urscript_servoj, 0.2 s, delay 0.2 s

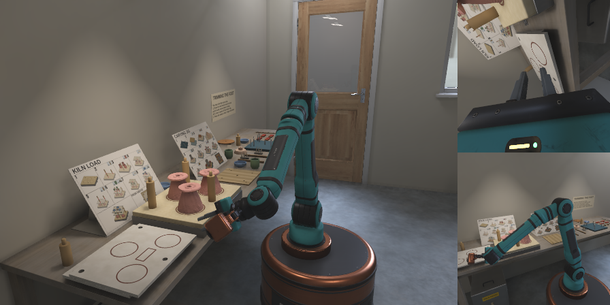R joints -63 10 112 -76 66 41, 548 531 112, 89 -20 -41, -33 34 -88, 26. Base. Camera 444 1537 648, 1 -96 -27, -100 0 -3
servoj([-1.1069, 0.1794, 1.9477, -1.3233, 1.1532, 0.7166])
rq_move(194)
set_base([0.000, 0.000, 0.0000])

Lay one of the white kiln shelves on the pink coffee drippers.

servoj([-1.1631, 0.3999, 1.9419, -1.6858, 1.4001, 0.8019])
set_base([0.000, 0.000, -0.0001])
